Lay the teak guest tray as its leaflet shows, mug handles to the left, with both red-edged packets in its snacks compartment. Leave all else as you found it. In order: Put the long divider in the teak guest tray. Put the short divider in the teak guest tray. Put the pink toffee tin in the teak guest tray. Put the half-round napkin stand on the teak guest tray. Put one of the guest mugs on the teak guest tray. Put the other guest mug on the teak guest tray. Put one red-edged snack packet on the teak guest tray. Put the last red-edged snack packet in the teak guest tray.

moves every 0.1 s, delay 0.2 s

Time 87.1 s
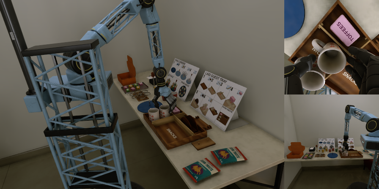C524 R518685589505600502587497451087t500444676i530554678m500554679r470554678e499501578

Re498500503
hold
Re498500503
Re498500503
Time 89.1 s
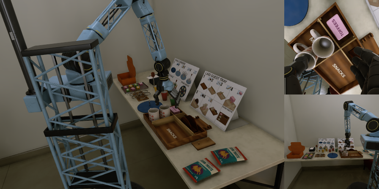C524 R523672581505600502594496465118t500429676i530570678m500570678r470570678e489492582

R530504450500473500500
R530505450499473500500
R530504450499473500500
R529504450500473500500
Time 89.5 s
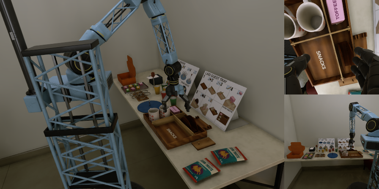C524 R537674558502600503600497508121t500427676i530571678m500571678r470571678e504493563

R530504450500473500500e520509462
R530505450500473500500
R529506451499473500500
R530508450499473499500
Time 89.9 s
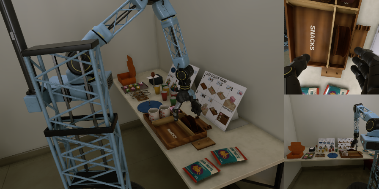C524 R549675541501600503591498541121t500426676i530571678m500571678r470571678e514497547

R529510450500474499500
R529512451500474499500
R529513452499474499500
R529513452499473499500
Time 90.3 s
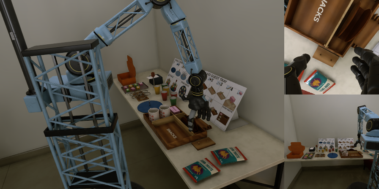C524 R563679518499600502565499576121t500426676i530571678m500571678r470571678e521502531

R529513451500473499500e511521461
R529512451500474499500
R528513451500474499500
R528512454499475498500
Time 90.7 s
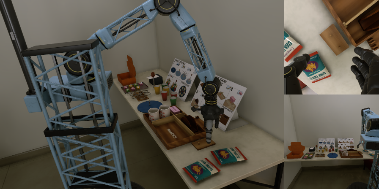C524 R574683501499600501536499593121t500426676i530571678m500571678r470571678e527511515

R525512456499477498500
R519511470500483499500
R511511482500490499500
R504508493
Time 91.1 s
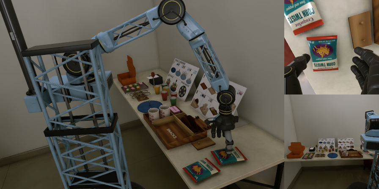C524 R588689480500600500496500600121t500426676i530571678m500571678r470571678e531521499

hold
hold
R500506500500501500500t500503500i500499500m500499500r500498500
R500513500t500507500i500495500m500496500r500495500
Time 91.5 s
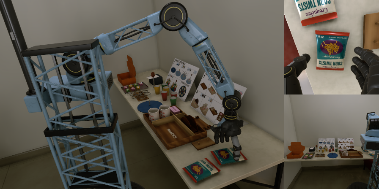C524 R591693475500600501486499599121t500426676i530571678m500571678r470571678e532525494

R499520499500501500500t500510500i500492500m500492500r500492500
R500521499t500511500i500490500m500490500r500490500
R499519500i500489500m500489500r500489500
R500513501t500506500i500490500m500490500r500495500
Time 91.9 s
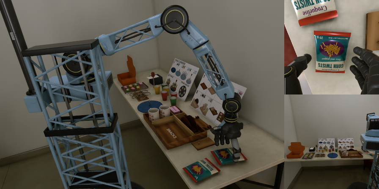C524 R591697475500600501488499599113t500432676i530567678m500568678r470567678e533529494

R500507501t500505500i500495500m500495500r500495500
Rt500505500i500496500m500496500r500496500
Rt500497500i500498500m500499500
Rt500501500i500495500m500496500r500495500
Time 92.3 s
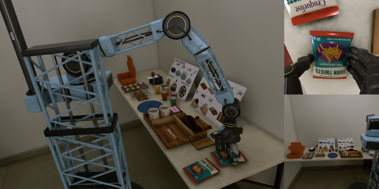C524 R591703475500600501488499599094t500439676i530556678m500556678r470558678e534534493

Rt500505500i500493500m500493500r500493500
Rt500507500
Rt500508500i500494500m500494500r500494500
Ri500495500m500495500r500495500
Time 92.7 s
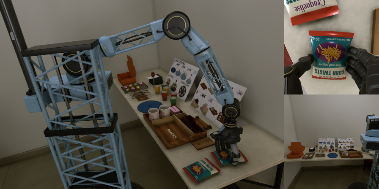C524 R591703475500600501488500599092t500439676i530554678m500555678r470554678e534534493

Rr500495500
Rt500502500i500496500m500496500
R500495500r500497500
R500486499i500497500
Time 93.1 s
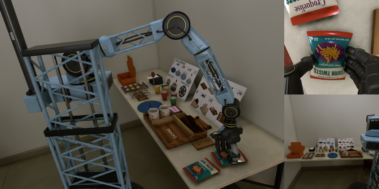C524 R591703475500600501488500599078t500446676i530547678m500548678r470548678e534534493

R496476503r500498500
R488468510500499500500t500501500
R478467521500498500500e490461516
R469474529500497500500
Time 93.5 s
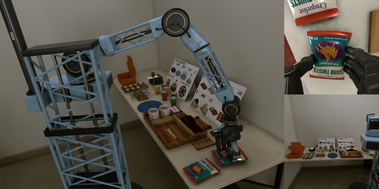C524 R591700475500600500488500599077t500446676i530545678m500546678r470546678e533530493

R462483535500496500500
R460487538500496501500
R460487538500496501500
R460487539500496501500
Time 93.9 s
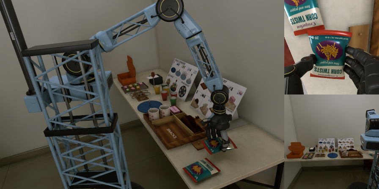C524 R578688485501600500484500599076t500446676i530545678m500546678r470545678e528514500

R459488538500496500500
R459488538500495500500
R459488538500495501500
R460488538501496501500
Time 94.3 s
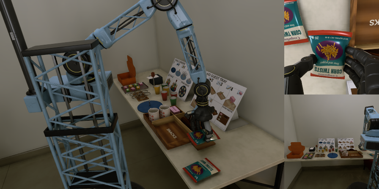C524 R561683500501600500478500598076t500446676i530545678m500546678r470545678e524503508

R460489537501496500500
R460491537500496500500
R461499537500496501500
R466512533500497501500
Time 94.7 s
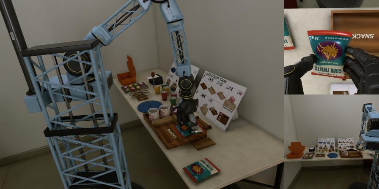C524 R547678514501600501473500596076t500446676i530545678m500546678r470545678e519495516

R474520524500497501500
R484520514
R493514507501499500500
R497507502
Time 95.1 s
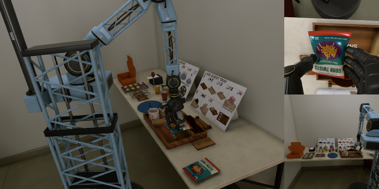C524 R530681528501600500467500595076t500446676i530545678m500546678r470545678e518496526

hold
hold
hold
hold
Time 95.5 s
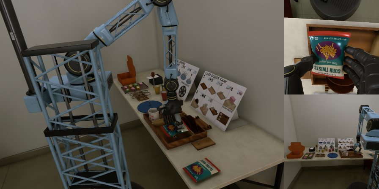C524 R528685530501600501467500594076t500446676i530545678m500546678r470545678e521500526

hold
R500510499
R499521498499500500500
R499532499
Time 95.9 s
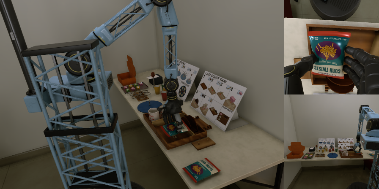C524 R528685530501600501467499594076t500446676i530545678m500546678r470545678e521500525

R500533500
R499527500e513527496
R500517500e508517496
R500507500e504508497
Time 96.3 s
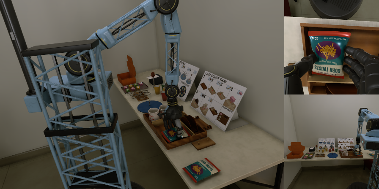C524 R528696529501600500467500594076t500446676i530545678m500545678r470545678e526511527

R500502500500500500500e501502500
R500500500e500500499
hold
hold
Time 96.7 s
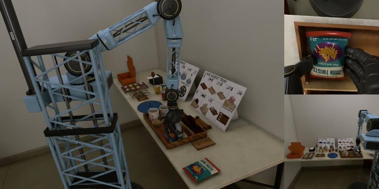C524 R528700529501600500467500594076t500446676i530545678m500545678r470545678e528515526

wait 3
R500500501t500499500i500501500m500501500r500501500
R499499503t500497500i500507500m500506500r500506500
Rt500494500i500512500m500512500r500512500
Rt500494500i500513500m500512500r500513500
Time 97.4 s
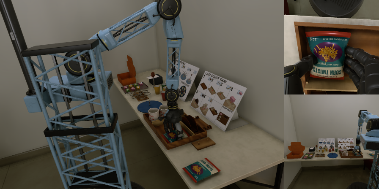C524 R528700529501600500467501594076t500446676i530545678m500546678r470545678e528515526

Rt500494500r500509500
hold
Rt500497500
Rt500499500
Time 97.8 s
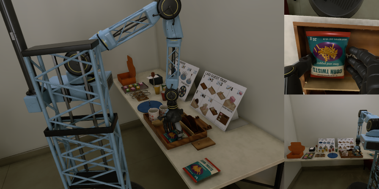C524 R528700530501600500467501594094t500440676i530557678m500557678r470558678e528515526

Rt500501500
Re500500504
hold
Re499500507
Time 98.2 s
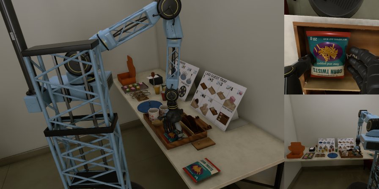C524 R528700530501600500467500594097t500438676i530559678m500558678r470559678e528515526

R500500499
Re499500508
hold
hold
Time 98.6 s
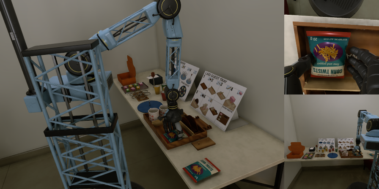C524 R528700530501600500467500594097t500438676i530559678m500558678r470559678e528515528

Re499500508
hold
hold
Re499500508
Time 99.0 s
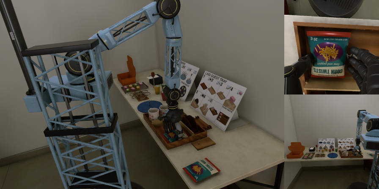C524 R528700530501600500467500594097t500438676i530559678m500558678r470559678e528515531

R500500499
hold
Re498500509
hold
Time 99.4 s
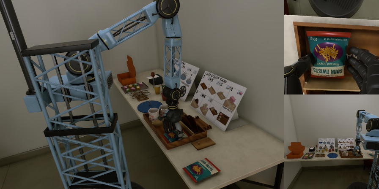C524 R528700530501600500467500594097t500438676i530559678m500558678r470559678e527515533

R500500501499500500500
Re499500510
Re498501512
hold
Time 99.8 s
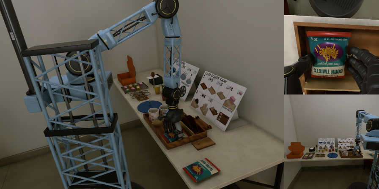C524 R528700530501600500467500594097t500438676i530559678m500558678r470559678e527515536

Re498501509
R500499499e498500511
Re498501513
hold
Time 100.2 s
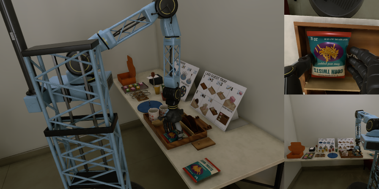C524 R528700530501600500467500594097t500438676i530559678m500558678r470559678e526515540

Re497502514
hold
Re496503518
Re495503521
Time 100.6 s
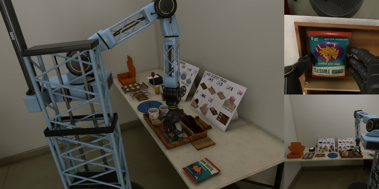C524 R528700530501600500467500594097t500438676i530559678m500558678r470559678e525516544

Re494505524
Re494505523
Re493506525
R500500499e492507528
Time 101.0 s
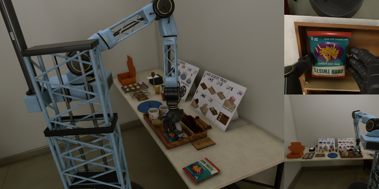C524 R528700530501600500467500594097t500438676i530559678m500558678r470559678e523517551

Re491509529
R500496501t500497500i500504500m500504500r500504500e491503524
R500487503500500499500t500494500i500507500m500508500r500507500e491489510
R499474505t500490500i500510500m500510500r500510500e490473496
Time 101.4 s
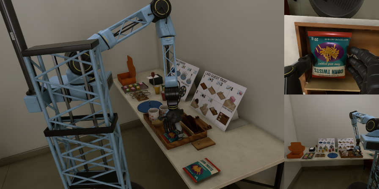C524 R528700530500600500467500594097t500438676i530559678m500558678r470559678e520520562

R499463505t500490500i500510500m500510500r500510500e487459485
R501464495
R507477475501499500500
R512491456
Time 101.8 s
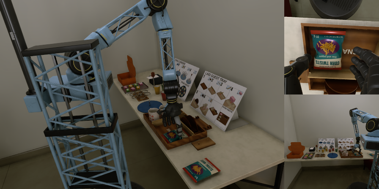C524 R527689532502600500467500594116t500430676i530569678m500569679r470569678e515510562

R515499446500499501500
R514501445
R513500445500499500500
R514500445500499500500
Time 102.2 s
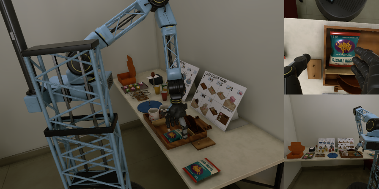C524 R533685514501600501465500594120t500427676i530571678m500571678r470571678e518505548

R514500444500499500500
R515502445499498500500
R515504446e511513469
R514507446500499500500e512517468
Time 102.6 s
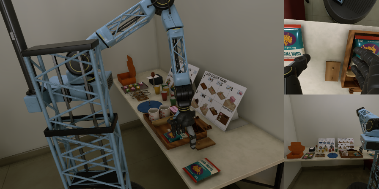C524 R538685494500600501464499593121t500427676i530571678m500571678r470571678e524508535

R514508445500499500500e512521468
R514509447e511522471
R514508450499499500500e509521472
R510509459e507518476
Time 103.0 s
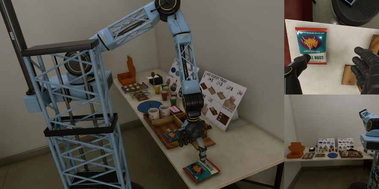C524 R546688469500600501462499592121t500427676i530571678m500571678r470571678e529516523

R506510473e505515483
R504508487e503510490
R501504496e501504496
R500501499e500500499
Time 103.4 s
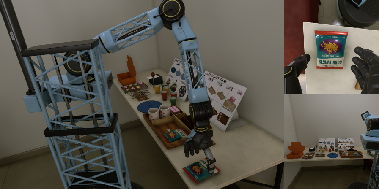C524 R550692455499600501461499592121t500427676i530571678m500571678r470571678e532523513

Re500499500
hold
R500503501t500505500i500498500m500498500r500498500
R499509501500499500500t500509500i500494500m500495500r500494500
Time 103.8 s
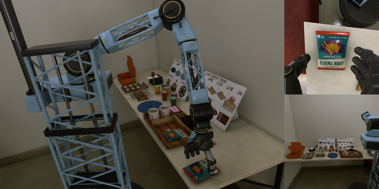C524 R550692454500600500461500592121t500427676i530571678m500571678r470571678e533525512

R499515502t500512500i500491500m500491500r500491500
R500520501i500489500m500489500r500489500
R499522500t500506500i500489500m500489500r500489500
R499518500t500504500i500491500m500491500r500496500
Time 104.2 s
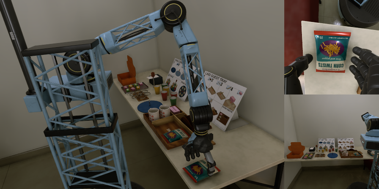C524 R550696455500600500460500592110t500434676i530567678m500567678r470566678e534527512

R500511500500500499500t500504500i500496500m500496500r500496500
Rt500496500i500500499m500500499r500499500
R500501500t500499500i500498500m500498500r500496500
Rt500504500i500495500m500495500r500494500
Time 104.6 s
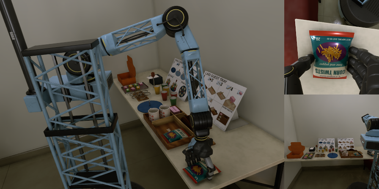C524 R550703455500600500460500592093t500440676i530556678m500556678r470558678e535533510

Rt500508500i500493500m500493500r500493500
Rt500508500i500493500m500494500r500494500
Rt500507500i500494500m500494500r500494500
hold
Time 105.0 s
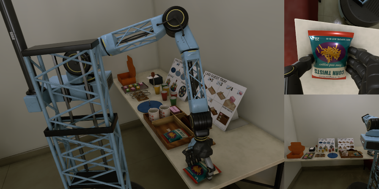C524 R550703455500600500460500592087t500442676i530552678m500552678r470552678e535533509

Ri500496500m500496500r500495500
Ri500496500m500497500
R500499500m500497500
R499492501t500501500
R498482503r500498500
